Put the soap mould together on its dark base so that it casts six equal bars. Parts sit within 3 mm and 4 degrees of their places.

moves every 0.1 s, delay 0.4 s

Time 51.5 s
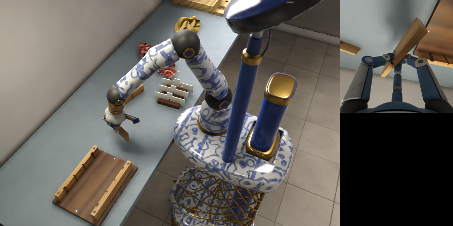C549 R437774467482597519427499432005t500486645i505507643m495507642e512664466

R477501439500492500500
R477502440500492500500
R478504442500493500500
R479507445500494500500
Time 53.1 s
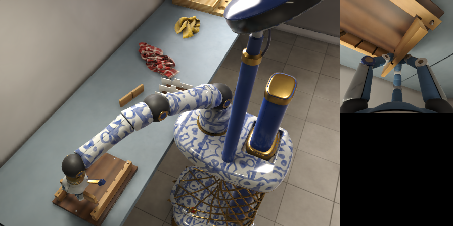C549 R410779394478597514451502413005t500486645i505507643m495507642e487704434

R501504499
R500505500
R500505501
R500505501
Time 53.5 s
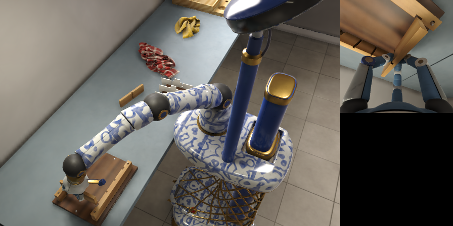C549 R410780394477597513453501412005t500486645i505507643m495507642e487703434

R500505500
R500505500
R500505500
R501505500
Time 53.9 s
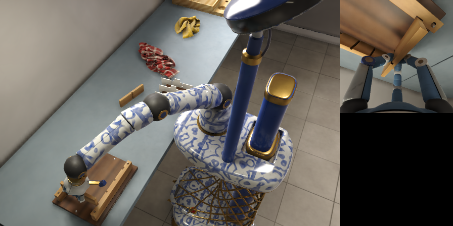C549 R410782394477597513453501411005t500486645i505507643m495507642e487704434

R501505500
R500505500
R500506501
R500505501
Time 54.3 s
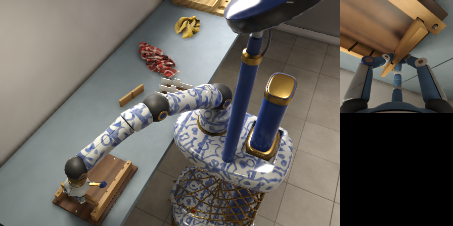C549 R410784394477597512453500411005t500486645i505507643m495507642e487705434

R500505500
R500505500
R500505500
R500505500
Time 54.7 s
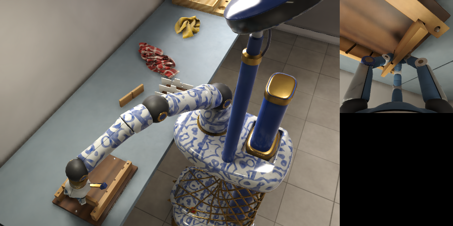C549 R410787394477597513453501412005t500486645i505507643m495507642e487705433

R501505500
R501505500
R500505500
R500505500
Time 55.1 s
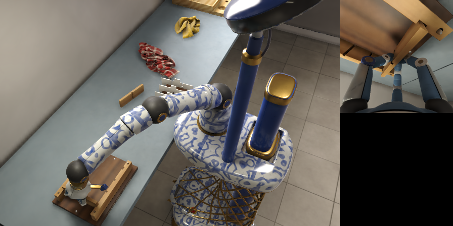C549 R409789394477597513453500412005t500486645i505507643m495507642e486706433

R500505500
R500505500
R500505500
R500504500
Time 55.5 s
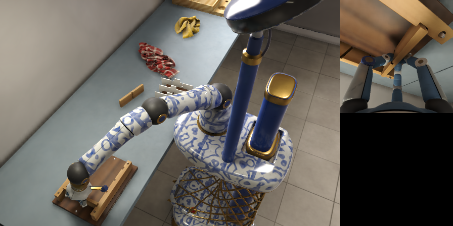C549 R410792394477597513453501412005t500486645i505507643m495507642e486707433

hold
hold
R500502501t500513493i487490491m512491491
Rt500499500i499500500m501500500
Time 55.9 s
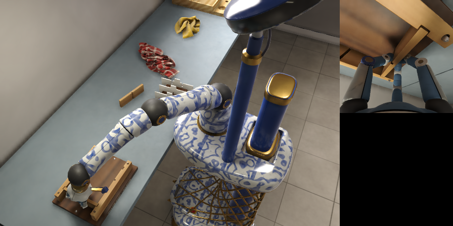C549 R410794394477597513453500412005t500486645i505507643m495507642e486709433

Ri501500500m499500500
R500501500t500499500i501501500m499501500
R500500500t500499500i502500500m499500500
R500497500t500498500i502501500m498501500
R500491500t500490500i511504501m490504501
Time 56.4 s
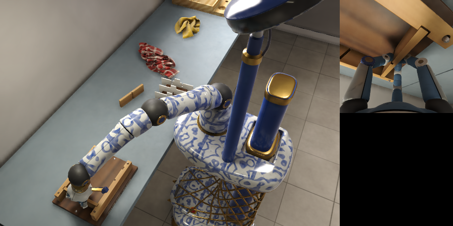C549 R410794394477597513453500412007t500485645i506508643m494508643e486709433

R500482501t500483500i519508502m482507502
R501472505500502500500t500483501i520508503m480508503
R503467512499504500500t500490501m485506503
R508474530497508500500i508503501
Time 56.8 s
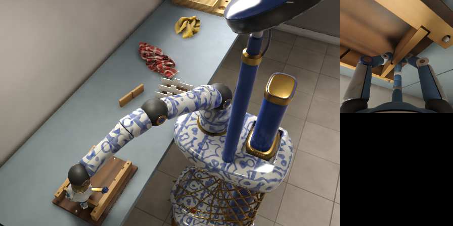C549 R410794394477597513453501412011t500483646i508509643m493509643e486709433

R512485548496512500500e514456524
R515493558496515499500m498500500
R516497560496518499500
R515499560496519499500m499500500
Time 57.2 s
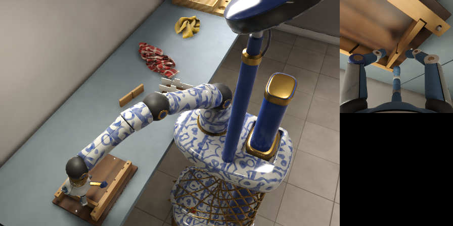C549 R410784396477597513451500413050t500465647i527517646m473517646e488702435

R515500560495520499500
R515500560495522498500
R515499559495523498500
R515499558495523498500
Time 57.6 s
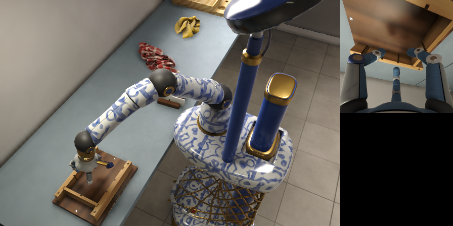C549 R416780419480597511433494426055t500464647i531518646m469518647e494684447

R515500558496524498500
R514500558496524498500
R514500557496524498500
R514499557496524498500
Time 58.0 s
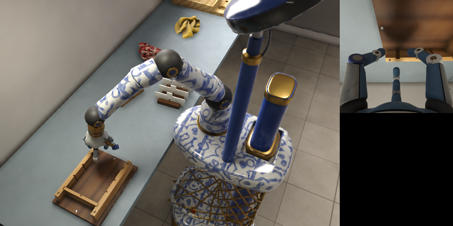C549 R423780445484598508413490451056t500464647i531518646m469518647e499674459

R514499557496524498500
R514499558497524498500
R515500558497524498500
R514500558497523498500
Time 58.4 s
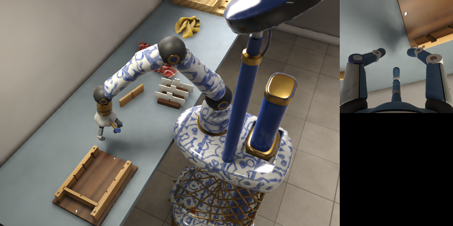C549 R428780467488599506402489481056t500464647i531518646m469518647e502669469

R514500559498522497500
R515501559498521497500
R515502559498519498500e493506519
R514505557499517498500
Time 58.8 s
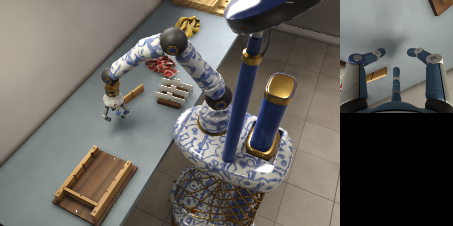C549 R435780492493600504402492518056t500464647i531518646m469518647e503668479

R512507553500515498500
R511509545500512498500
R510508537500508499500
R507506526500504500500
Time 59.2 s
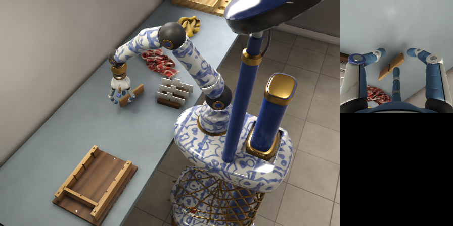C549 R442780521497600501414497552056t500464647i531518646m469518647e501669488

R504504517500502500500
R502502509
hold
hold
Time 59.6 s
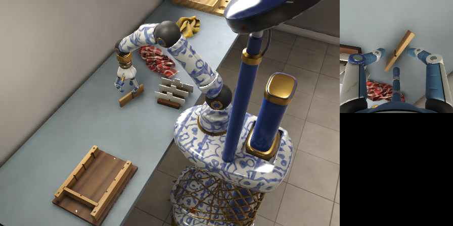C549 R448784541500600500425500566056t500464647i531518646m469518647e497674497

hold
R498507498t500506500i496497500m505497500
R497516497t500512500i491494500m510494500
R497524497t500513500i490494500m511494500
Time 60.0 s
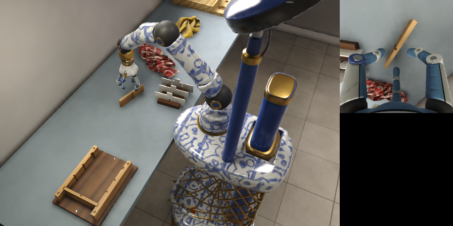C549 R449785546500600500426500568056t500464647i531518646m469518647e497675500

R498527499t500513500i490494500m511494500
R499523500t500513500i490494500m511494500
R500516500t500511500i490494500m511494500
R500508499t500506500i491495500m505497500
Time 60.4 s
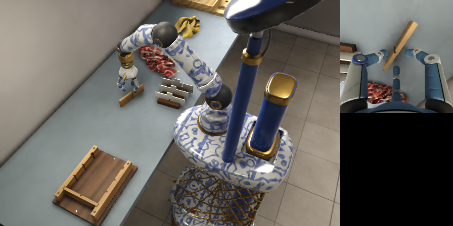C549 R448789545500600500426500567042t500472647i526515647m475514647e495677500

Rt500502499i499499499m503497499
Rt500513493i488492492m513491491
R501501500t500522488i479486484m523485483
Rt500526484i475483480m526482478
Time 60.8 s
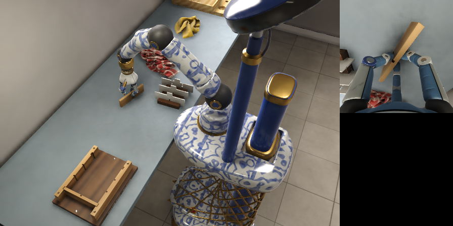C549 R447798545500600500426500567016t500485648i515509647m487509648e491681502

Rt500528482i476482479m524481478
Ri476482479m523481478
Rt500528482
Rm524481477
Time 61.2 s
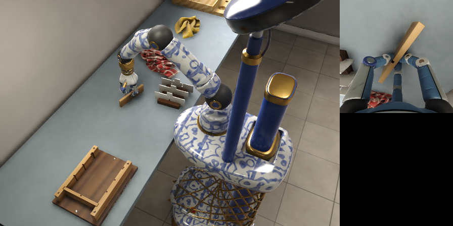C549 R447799545500600500426500567007t500486647i507508643m495508644e491682502

Ri477482479
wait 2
R500491500
R500481499500501500500
R499471497500503500500
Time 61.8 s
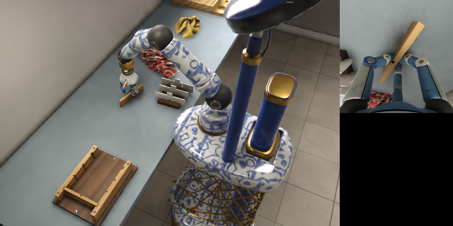C549 R447799545500600500426500567006t500487646i506508643m496508643e491682502

R499464492500506500500
R497461480500510500500
R495462466500513500500
R493471454499516500500
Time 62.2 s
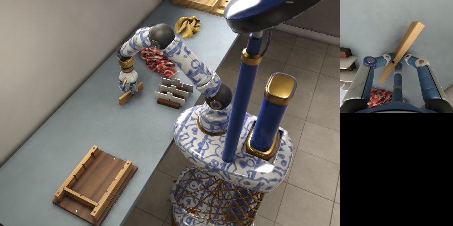C549 R447795545500600500427500568006t500487646i506508643m496508643e492680501

R493481446499519500500
R492490443499520500500
R492496442499521499500
R492499442499523499500
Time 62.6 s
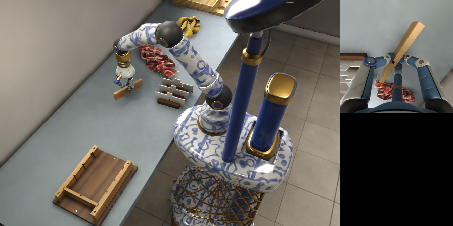C549 R446779536499600500437500577006t500487646i506508643m496508643e499672493

R491499441499523500500
R492500442498523500500e503500472
R492500442498523500500
R492500442499523500500
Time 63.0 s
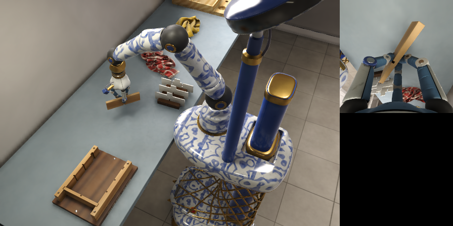C549 R442774509499600499466501594006t500487646i506508643m496508643e504667481

R492500442499523500500
R492500442498522500500
R492500442498520500500
R492502443499517499500
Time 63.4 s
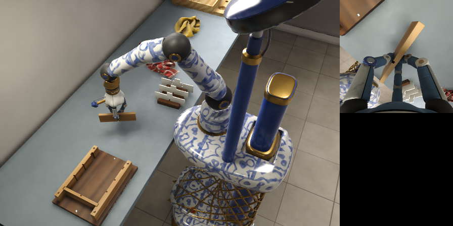C549 R439774486498600497495503600006t500487646i506508643m496508643e505667469

R493504448499515499500
R493507457499512500500
R495509466499508501500
R497508477499504501500
